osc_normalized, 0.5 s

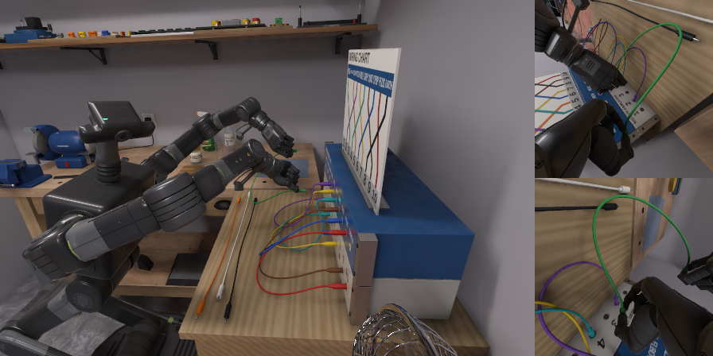R 634 127 97, 81 -14 -57, -2 96 -27, 1, tips 18 35 107, 19 56 109, 7 45 63, -10 43 55, -22 42 51. L 610 287 178, 76 35 -56, -20 93 31, 1, tips 19 -34 106, 19 -56 108, 6 -45 62, -10 -43 55, -22 -42 51. Base. Camera 612 -694 513, -9 91 -41, 100 8 -4

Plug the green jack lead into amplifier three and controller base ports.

[0.247, 0.030, -0.302, 0.151, -0.004, 0.006, 1.00, 0.001, -0.007, 0.007, 0.002, 0.007, 0.006, 0.000, 0.000, 0.000, 0.000, 0.000, 0.000, 0.000, 0.000, 0.000, 0.050, 0.002, -0.013, -0.003, 0.005, -0.036, 1.00, 0.000, 0.000, 0.000, 0.000, 0.000, 0.000, 0.000, 0.000, 0.000, 0.000, 0.000, 0.000, 0.000, 0.000, 0.000, 0.000, 0.000, 0.000]
